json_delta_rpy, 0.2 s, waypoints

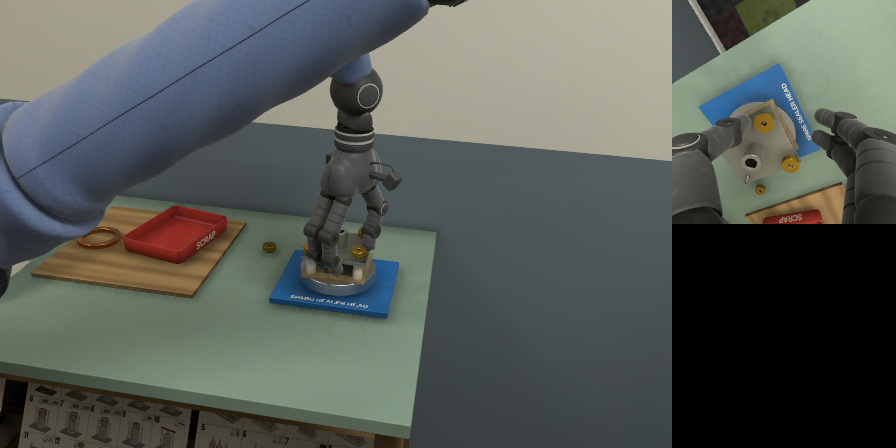R 362 -717 107, 1 0 -100, -63 77 0, 79, tips 0 -53 177, 15 48 178, -15 48 178. Base. Camera -599 -509 620, 89 -17 -43, -17 -98 4

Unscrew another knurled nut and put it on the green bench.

{"arm": {"position": {"x": 6.6, "y": -9.8, "z": 0.2}, "rotation": {"roll": 0.0, "pitch": -0.2, "yaw": 0.1}, "grip": 0.49, "thumb": {"thumb_x": 0.0, "thumb_y": 3.5, "thumb_z": 0.0}, "index": {"index_x": 0.0, "index_y": -2.5, "index_z": -3.0}, "middle": {"middle_x": 0.0, "middle_y": -2.0, "middle_z": -2.0}}, "base": {"forward": 0.0, "left": 0.1, "turn_left": 0.0}}
